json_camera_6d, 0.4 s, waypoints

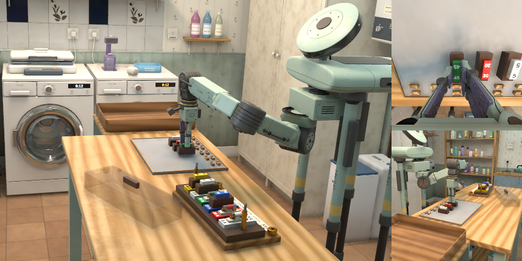R -36 45 2105, -6 96 29, -31 -29 90, 15. Base. Camera 708, 6 -96 -28
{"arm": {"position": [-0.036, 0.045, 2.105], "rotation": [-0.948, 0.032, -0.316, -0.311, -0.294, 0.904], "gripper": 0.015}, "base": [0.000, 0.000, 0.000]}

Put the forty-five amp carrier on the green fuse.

{"arm": {"position": [-0.023, 0.012, 2.037], "rotation": [-0.944, 0.034, -0.328, -0.323, -0.292, 0.900], "gripper": 0.008}, "base": [0.000, 0.000, 0.000]}
